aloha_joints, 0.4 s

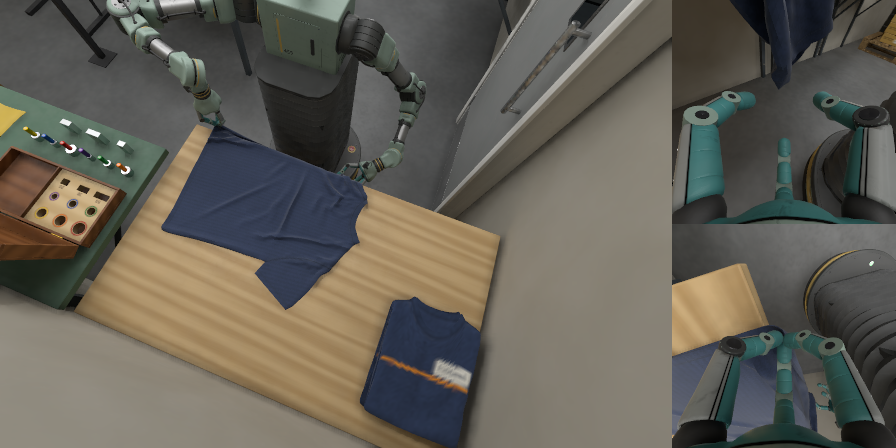R joints 98 55 -103 131 -121 98 91, 370 -240 829, 0 0 -100, -71 71 0, 0, tips 0 -10 145, 6 4 143, -5 3 143. L joints -31 33 6 98 -73 50 -168, 319 278 606, 67 -67 -31, -44 -70 57, 74, tips 0 45 147, 39 -22 147, -39 -22 147. Torso joints 255. Base. Camera 922 414 1822, -32 -8 -94, -36 93 4
[-0.540, 0.576, 0.100, 1.710, -1.278, 0.871, -2.941, 0.52, 0.000, 0.045, 0.147, 0.039, -0.022, 0.147, -0.039, -0.022, 0.147, 1.709, 0.963, -1.798, 2.293, -2.112, 1.718, 1.580, 0.00, 0.000, -0.010, 0.145, 0.006, 0.004, 0.143, -0.005, 0.003, 0.143, 0.255, 0.000, 0.000, 0.000]

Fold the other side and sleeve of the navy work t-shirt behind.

[-0.499, 0.560, 0.066, 1.662, -1.279, 0.870, -2.910, 0.43, 0.000, 0.039, 0.146, 0.034, -0.019, 0.146, -0.034, -0.020, 0.146, 1.709, 0.964, -1.798, 2.293, -2.112, 1.718, 1.580, 0.00, 0.000, -0.004, 0.141, -0.001, -0.001, 0.139, 0.001, 0.000, 0.139, 0.255, 0.000, 0.000, 0.000]
